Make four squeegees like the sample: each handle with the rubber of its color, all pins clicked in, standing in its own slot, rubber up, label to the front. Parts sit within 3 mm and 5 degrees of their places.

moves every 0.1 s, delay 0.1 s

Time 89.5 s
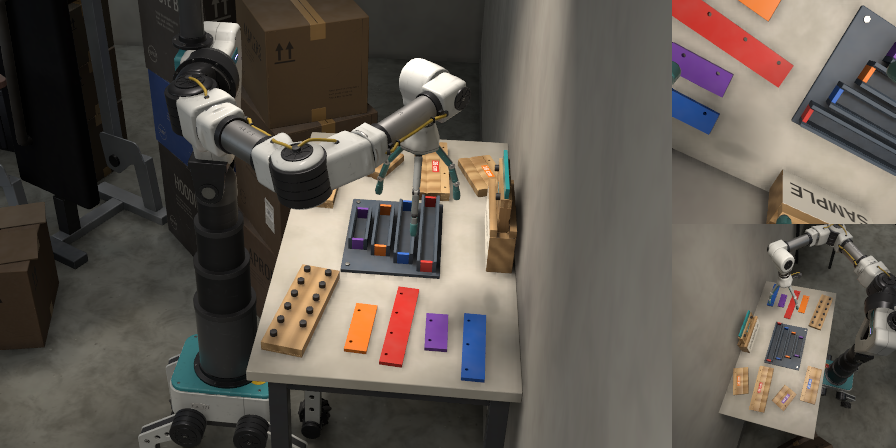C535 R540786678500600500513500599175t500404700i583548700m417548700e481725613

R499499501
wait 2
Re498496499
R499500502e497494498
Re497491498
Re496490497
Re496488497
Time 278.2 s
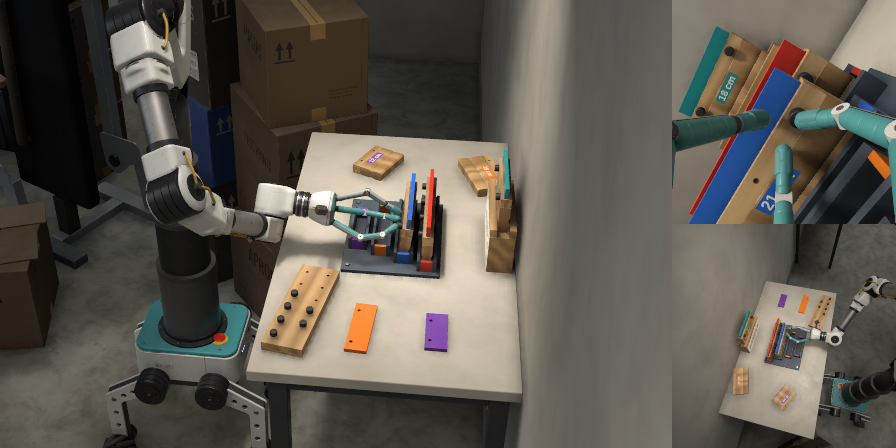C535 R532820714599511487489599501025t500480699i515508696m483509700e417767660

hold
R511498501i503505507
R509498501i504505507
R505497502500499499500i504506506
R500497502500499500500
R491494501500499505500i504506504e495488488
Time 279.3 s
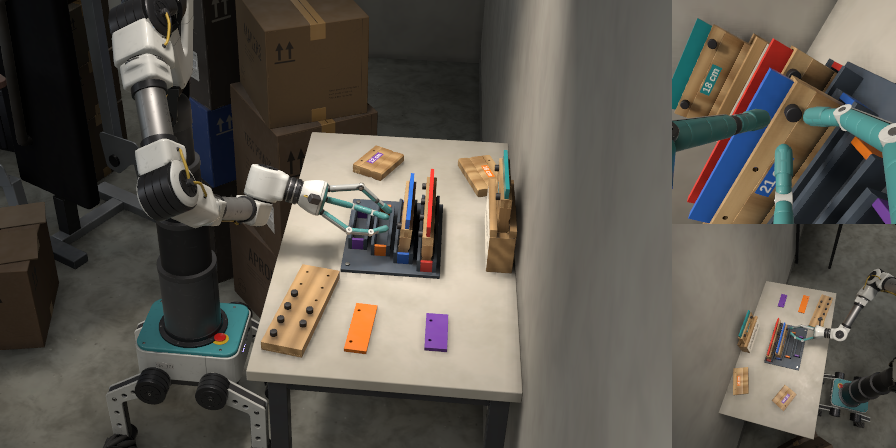C535 R522817712593535488465594504028t500480699i519513702m483509700e411754649

R473489477505499543500i499498498
R475492476505499543500
R477493476505500543500
R478494476505500543500
R478495476505500543500
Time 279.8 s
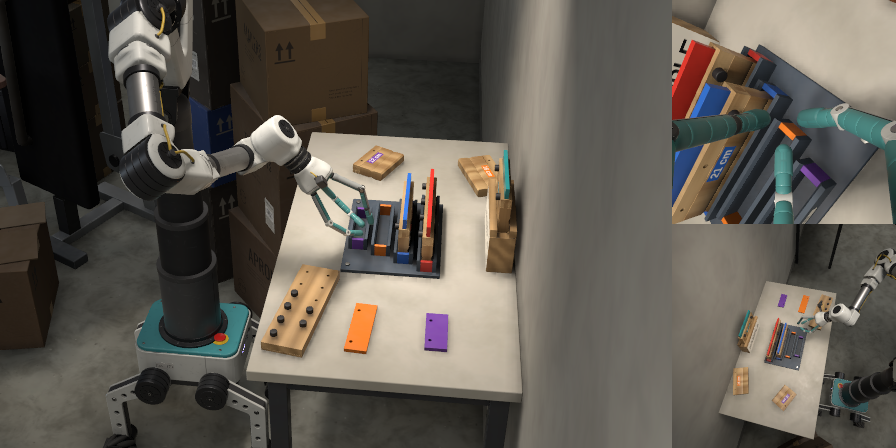C535 R511816702562578492423563509026t500480699i517510700m483509700e411737641

R475495474505500541500
R472496471505500539500
R466497466504500532500
R461500461504500524500
R456507456502500515500
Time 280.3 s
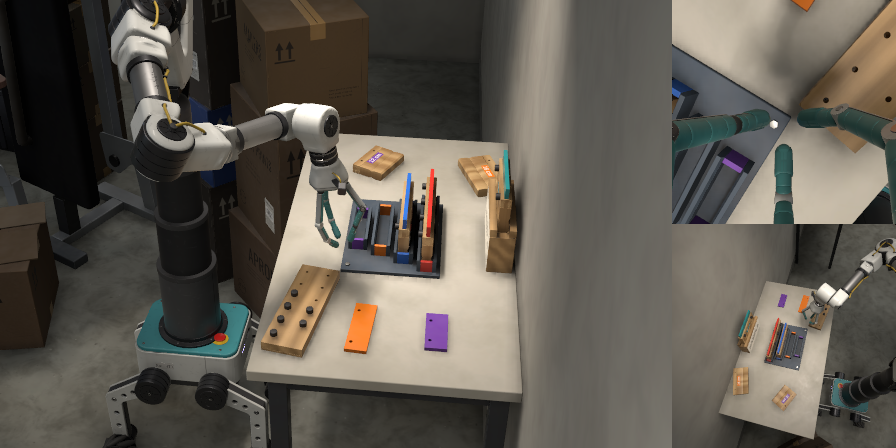C535 R496817689510600498401510512026t500480699i517510700m483509700e415724638

R453515453
R455523456
R460527461
R469524470
R479518479
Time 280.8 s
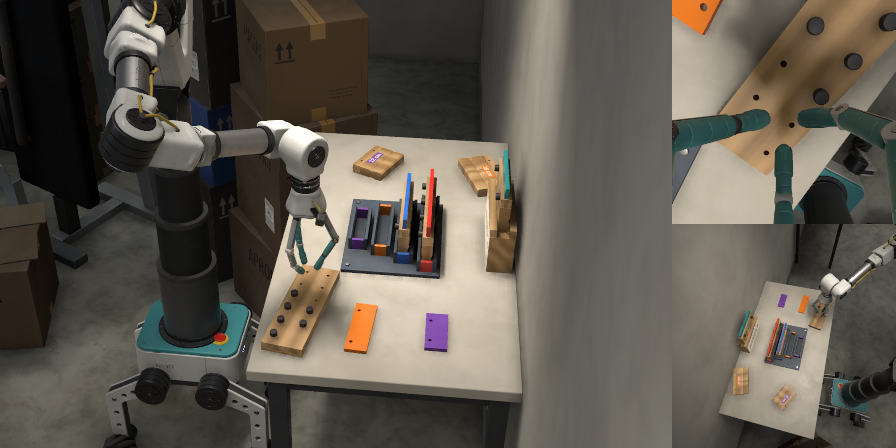C535 R480824672500600500401500512026t500480699i517510700m483509700e402719635

R487510489
hold
R497501499
hold
R499499501
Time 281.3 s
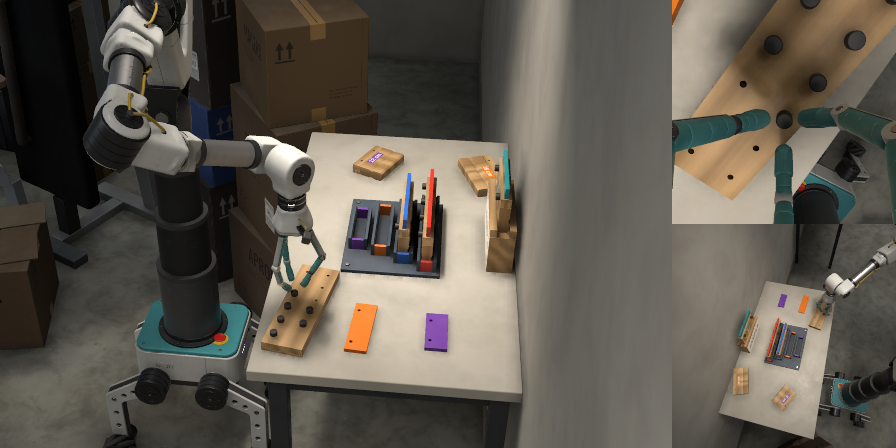C535 R474829667500600500401500512026t500480699i517510700m483509700e398717635

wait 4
R500498502
hold
hold
R499499502
hold
hold
R499503501
R499507501
R498513501
